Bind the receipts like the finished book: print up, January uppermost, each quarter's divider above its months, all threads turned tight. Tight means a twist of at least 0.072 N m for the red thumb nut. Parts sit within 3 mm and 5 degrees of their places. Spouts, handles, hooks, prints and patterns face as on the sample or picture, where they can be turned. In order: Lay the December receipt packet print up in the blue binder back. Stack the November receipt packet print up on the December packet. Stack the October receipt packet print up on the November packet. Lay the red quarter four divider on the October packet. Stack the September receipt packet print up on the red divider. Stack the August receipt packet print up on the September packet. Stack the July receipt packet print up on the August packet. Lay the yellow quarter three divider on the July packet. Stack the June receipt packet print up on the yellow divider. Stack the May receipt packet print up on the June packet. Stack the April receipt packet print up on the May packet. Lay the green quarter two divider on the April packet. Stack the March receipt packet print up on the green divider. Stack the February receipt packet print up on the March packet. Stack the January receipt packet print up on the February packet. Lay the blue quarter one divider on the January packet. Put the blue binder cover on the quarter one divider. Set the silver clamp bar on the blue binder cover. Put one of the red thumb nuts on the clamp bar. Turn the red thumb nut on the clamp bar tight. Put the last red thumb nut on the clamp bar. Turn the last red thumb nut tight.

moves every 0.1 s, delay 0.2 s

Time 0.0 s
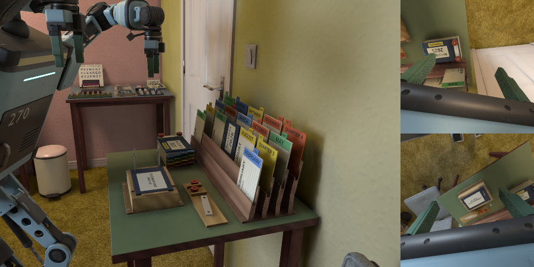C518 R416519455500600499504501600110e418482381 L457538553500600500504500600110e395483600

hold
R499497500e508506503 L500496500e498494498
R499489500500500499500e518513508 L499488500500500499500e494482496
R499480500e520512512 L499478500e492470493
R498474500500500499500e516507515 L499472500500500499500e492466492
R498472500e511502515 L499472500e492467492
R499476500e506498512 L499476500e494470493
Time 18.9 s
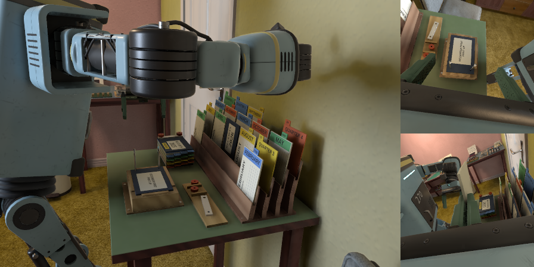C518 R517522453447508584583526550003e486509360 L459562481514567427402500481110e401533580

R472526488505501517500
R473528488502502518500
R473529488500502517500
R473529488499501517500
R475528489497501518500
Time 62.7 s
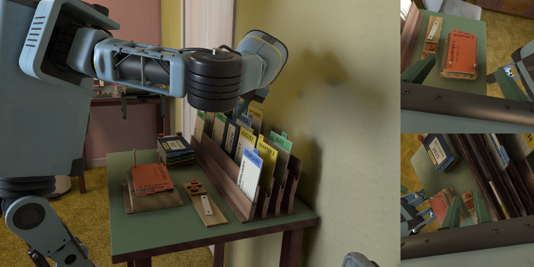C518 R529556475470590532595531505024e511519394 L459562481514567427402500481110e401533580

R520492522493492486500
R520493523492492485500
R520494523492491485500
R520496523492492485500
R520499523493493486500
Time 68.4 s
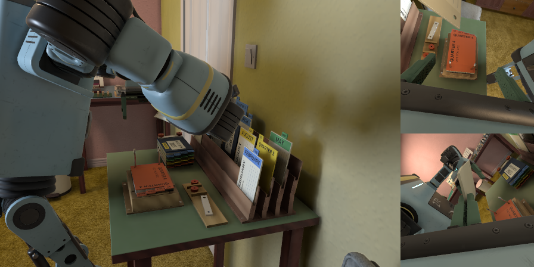C518 R486545440458506591560576522003e466494350 L459562481514567427402500481110e401533580

R485527493497503517500
R486527494496503518500
R486526496496502518500
R487526497497502517500
R489526500497503517500
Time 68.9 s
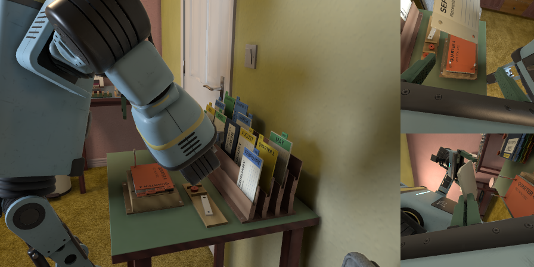C518 R478560435463498593532594514003e473497352 L459562481514567427402500481110e401533580

R490526503496503517500
R493522506496503515500
R496516507497502512500
R498509505499501508500
R500503502
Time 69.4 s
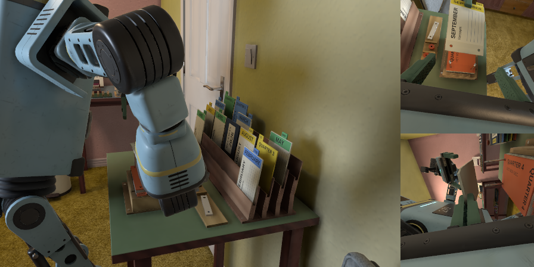C518 R473573437470494595503600507003e483506358 L459562481514567427402500481110e401533580

hold
R500500500
hold
R498502503500501500500
R496506507500502500500
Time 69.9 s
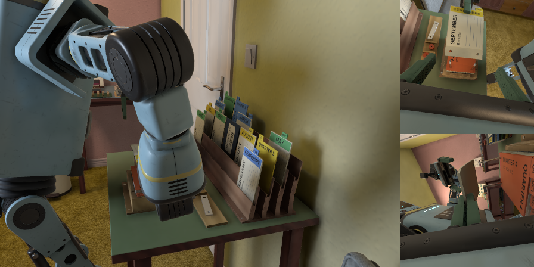C518 R472575437471493595498600507003e484507358 L459562481514567427402500481110e401533580

R495508509
R495509510
R497509508
R499507503
R500505500
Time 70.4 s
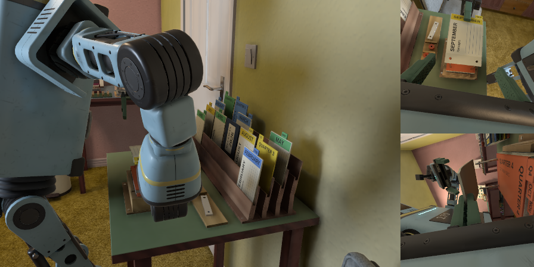C518 R470579442472493596498600507003e488512361 L459562481514567427402500481110e401533580

R499504500
R499503500
R500503501
R501503501
R502503500
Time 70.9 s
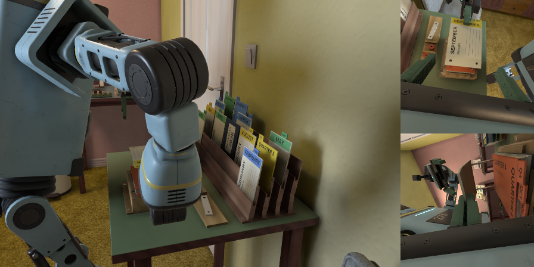C518 R470581442472493596498600507003e489513363 L459562481514567427402500481110e401533580

R502503499
R500503498
R499506499
R499510500
R499510500
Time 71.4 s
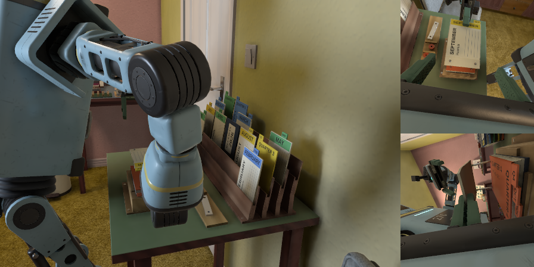C518 R470583442473493596498600507003e491515364 L459562482514567427402500481110e401533580

hold
R500501501
hold
R500500500
R500503500498500500521
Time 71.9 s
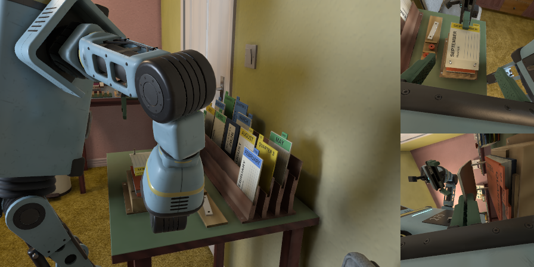C518 R470586442472493596498600507003e492517366 L459562481514567427402500481110e401533580

R500509500493501498500
R501513496492500497500
R503515488
R506513481499500500500
R508506476
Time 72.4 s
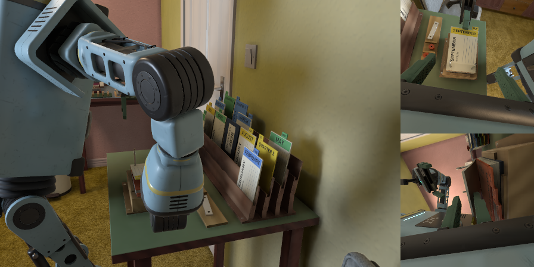C518 R471591440472501596501600499024e492517365 L458562481514567427402500481110e401533580

R512496477499498497500
R517486483497493492500
R523479491496489489500
R526478500495487488500e488476490
R527480507495487488500
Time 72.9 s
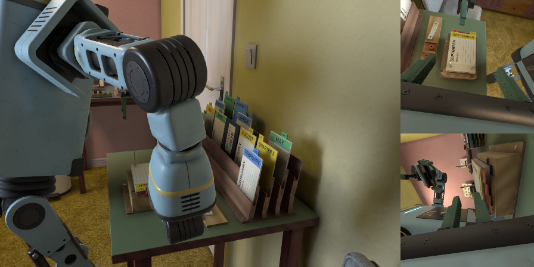C518 R479587430464508593511599495024e486509360 L459562481514567427402500481110e401533580

R527481511495487487500
R525483512495488487500
R523483512494488487500
R522484513494488487500
R522485514494489487500
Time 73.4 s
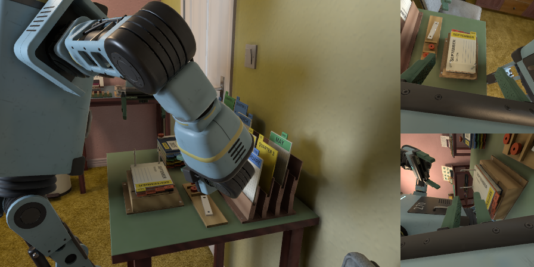C518 R493577435447529580536593491024e484503359 L459562481514567427402500481110e401532580

R522487514495489487500
R521487513494489487500
R520488513494489487500
R519488513494489486500
R519489513494489487500
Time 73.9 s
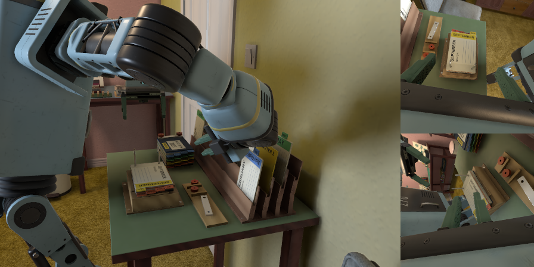C518 R505570442441552562561579491024e488505362 L459562481514567427402500481110e401532580

R519490513493489487500
R518491513493489486500
R517490513494489486500
R517491513494490486500
R517492513493490486500
